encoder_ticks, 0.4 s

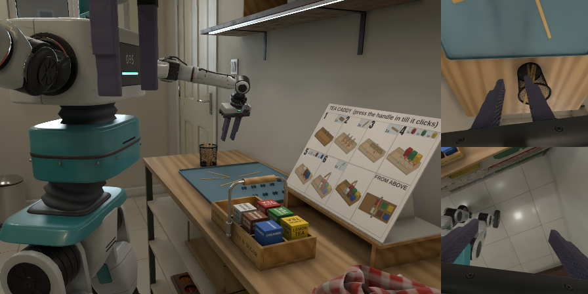R joints 164 75 -124 117 124 -115 45, 288 -359 417, 0 0 -100, 0 -100 0, 128. L joints 90 86 -101 77 70 -91 -61, 317 702 150, -25 34 -91, -81 -59 0, 36. Torso joints 400. Base. Camera 454 -798 432, -11 97 -21, 99 11 1
3910,2896,642,3381,3463,734,2560,128,3073,3024,895,2926,2849,1014,1359,36,400,0,0,2048

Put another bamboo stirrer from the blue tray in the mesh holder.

3910,2896,642,3381,3463,734,2560,128,3071,3153,840,3030,2980,1130,1461,36,400,0,0,2048
